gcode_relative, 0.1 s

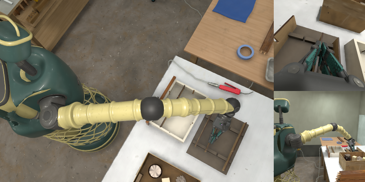R 838 -568 859, -59 -53 -61, -67 75 -1, 5. Base. Camera 509 -656 2260, 1 35 -94, 95 -30 -11

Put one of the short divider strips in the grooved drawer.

G91 G1 X0.0 Y-0.1 Z12.9 A0.0 B0.0 C0.0 S0.0
